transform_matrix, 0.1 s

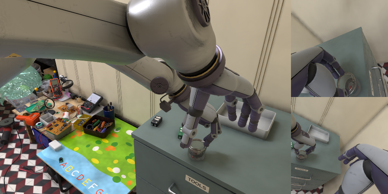R 559 -160 271, 0 0 -100, 100 8 0, 106, tips 16 -12 136, 28 115 137, 5 116 138, -18 116 134. L 678 10 62, 1 0 -100, -82 57 0, 33, tips 16 -23 137, 24 -73 138, 5 -73 138, -11 -28 71. Camera 295 -425 559, 37 77 -52, 90 -44 -2
right matrix: -0.076 0.997 0.000 0.559 0.997 0.076 0.000 -0.160 0.000 0.000 -1.000 0.271; gripper: 0.106; thumb: 0.016 -0.012 0.136; index: 0.028 0.115 0.137; middle: 0.005 0.116 0.138; ring: -0.018 0.116 0.134
left matrix: -0.569 -0.822 0.006 0.678 -0.822 0.569 -0.001 0.010 -0.003 -0.005 -1.000 0.062; gripper: 0.033; thumb: 0.016 -0.023 0.137; index: 0.024 -0.073 0.138; middle: 0.005 -0.073 0.138; ring: -0.011 -0.028 0.071

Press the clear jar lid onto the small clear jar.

left matrix: -0.569 -0.822 0.006 0.678 -0.823 0.569 -0.001 0.010 -0.002 -0.005 -1.000 0.061; gripper: 0.018; thumb: 0.017 -0.035 0.135; index: 0.024 -0.068 0.137; middle: 0.005 -0.071 0.136
